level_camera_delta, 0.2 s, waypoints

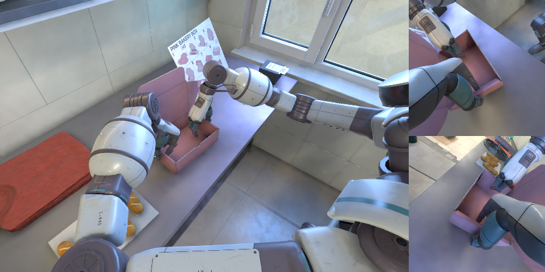R 19 710 702, 9 99 11, -66 14 -74, 28, tips 22 26 153, 21 93 155, 8 54 93. L -125 688 540, -21 95 -23, -64 -31 -70, 8, tips 22 -35 153, 24 -74 153, 9 -54 87. Camera 738, 3 73 68, 100 -4 0

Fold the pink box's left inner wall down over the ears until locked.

R499515500502500497508t500500500i498515501m500501501 L493508496498500501492t500488497i501506498m500500500
